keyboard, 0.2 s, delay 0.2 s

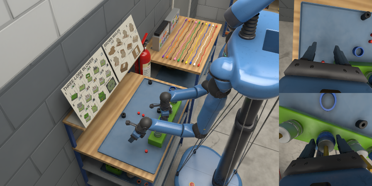R 147 1450 1161, 0 100 0, -8 0 100, 70. L -64 1430 1001, -37 91 21, 49 0 87, 58. Base. Camera 1557, -1 71 70, 100 2 0

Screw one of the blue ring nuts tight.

R> x22
